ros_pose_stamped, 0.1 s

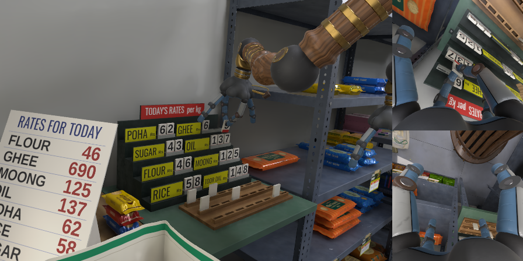R 399 79 181, 0 0 -100, 0 100 0, 195, tips 0 -110 179, 109 0 179, 0 109 179, -109 0 179. L 757 484 236, 23 13 -96, -91 -31 -26, 3, tips 0 11 179, 126 0 172, 0 -12 179, -127 0 172. Base. Camera -397 847 436, 96 -20 -20, -19 -98 7
right_pose: {position: {x: 0.3992, y: 0.0786, z: 0.1809}, orientation: {x: 0.000, y: -1.000, z: 0.001, w: 0.001}}
right_gripper: {position: 0.1954}
right_thumb: {thumb_x: 0.0000, thumb_y: -0.1096, thumb_z: 0.1789}
right_index: {index_x: 0.1094, index_y: 0.0000, index_z: 0.1790}
right_middle: {middle_x: 0.0000, middle_y: 0.1094, middle_z: 0.1790}
right_ring: {ring_x: -0.1094, ring_y: 0.0000, ring_z: 0.1790}
left_pose: {position: {x: 0.7565, y: 0.4836, z: 0.2356}, orientation: {x: -0.807, y: 0.575, z: -0.057, w: 0.121}}
left_gripper: {position: 0.0027}
left_thumb: {thumb_x: 0.0000, thumb_y: 0.0108, thumb_z: 0.1790}
left_index: {index_x: 0.1261, index_y: 0.0000, index_z: 0.1717}
left_middle: {middle_x: 0.0000, middle_y: -0.0116, middle_z: 0.1791}
left_ring: {ring_x: -0.1268, ring_y: 0.0000, ring_z: 0.1716}
base: {forward: 0.0000, left: 0.0000, turn_left: 0.000}

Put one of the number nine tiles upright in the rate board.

right_pose: {position: {x: 0.3994, y: 0.0787, z: 0.1808}, orientation: {x: 0.000, y: -1.000, z: 0.001, w: 0.001}}
left_pose: {position: {x: 0.7893, y: 0.5105, z: 0.2452}, orientation: {x: -0.850, y: 0.506, z: -0.071, w: 0.126}}
left_gripper: {position: 0.0000}
left_thumb: {thumb_x: 0.0000, thumb_y: 0.0054, thumb_z: 0.1760}
left_middle: {middle_x: 0.0000, middle_y: -0.0039, middle_z: 0.1751}
left_ring: {ring_x: -0.1274, ring_y: 0.0000, ring_z: 0.1710}
base: {forward: 0.0000, left: -0.0001, turn_left: 0.000}
